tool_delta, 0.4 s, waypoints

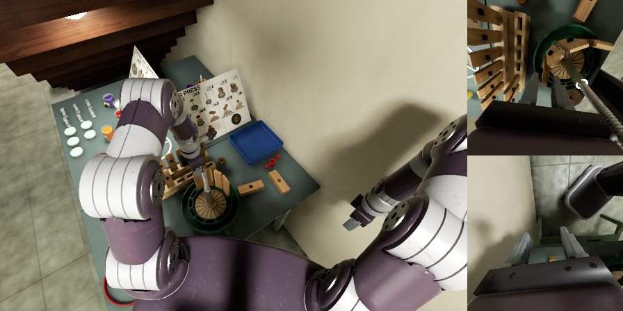R 410 757 252, 0 100 0, -76 -1 -65, 60. L -145 749 446, 0 100 -1, 55 -1 -83, 28. Base. Camera 973, 0 83 56, 100 0 0

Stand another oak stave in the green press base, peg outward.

R501500500 L479481453500500500500 B500500500
